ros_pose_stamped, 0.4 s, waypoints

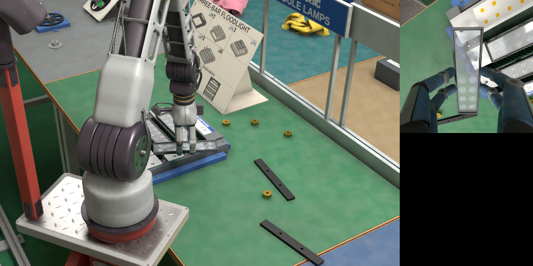R 649 26 103, 0 -1 -100, 88 48 -1, 44, tips 19 -27 146, 18 33 146, -18 32 146, -18 -28 146. Base. Camera -666 -590 1128, 76 33 -56, 40 -92 0
pose: {position: {x: 0.6488, y: 0.0263, z: 0.1032}, orientation: {x: 0.510, y: 0.860, z: -0.005, w: 0.002}}
gripper: {position: 0.0437}
thumb: {thumb_x: 0.0189, thumb_y: -0.0271, thumb_z: 0.1459}
index: {index_x: 0.0184, index_y: 0.0326, index_z: 0.1458}
middle: {middle_x: -0.0184, middle_y: 0.0321, middle_z: 0.1459}
ring: {ring_x: -0.0184, ring_y: -0.0277, ring_z: 0.1458}
base: {forward: 0.0000, left: 0.0000, turn_left: 0.000}

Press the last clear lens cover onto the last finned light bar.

pose: {position: {x: 0.6538, y: 0.0815, z: 0.1036}, orientation: {x: 0.714, y: 0.700, z: -0.004, w: -0.002}}
gripper: {position: 0.0289}
thumb: {thumb_x: 0.0188, thumb_y: -0.0070, thumb_z: 0.1389}
index: {index_x: 0.0184, index_y: 0.0017, index_z: 0.1358}
middle: {middle_x: -0.0184, middle_y: 0.0011, middle_z: 0.1359}
ring: {ring_x: -0.0184, ring_y: 0.0003, ring_z: 0.1358}
